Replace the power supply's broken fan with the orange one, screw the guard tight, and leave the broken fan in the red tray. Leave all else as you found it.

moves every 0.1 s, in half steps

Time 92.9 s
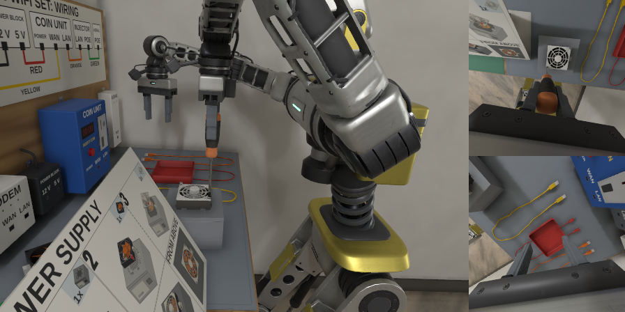C519 R444556478500600500406500533059e503515518 L491545405501600500495500600029e503472336

L500504500500376500500
L502504501500376500500
L502504501500384500500
L500504500500426500500
L500504500500470500500
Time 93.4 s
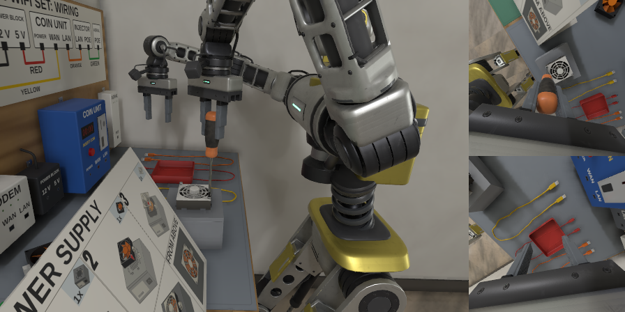C519 R444556478500600500406500533059e503515518 L491545405500600501420500560029e513463341

hold
hold
L500496500
L500490500500508500500
L501490498501550498500
L501496498500594497500e464526479
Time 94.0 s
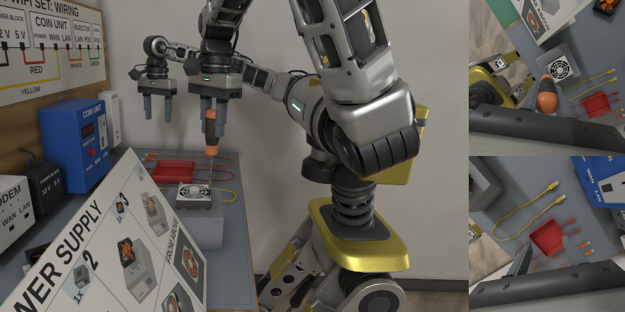C519 R444556478500600500406500533059e503515518 L492544405501600501429500570029e512464340

L498500499498616499500
L499500502500622500500
L500500500500622500500
L500500497500622500500
L500500497500622500500e467538488
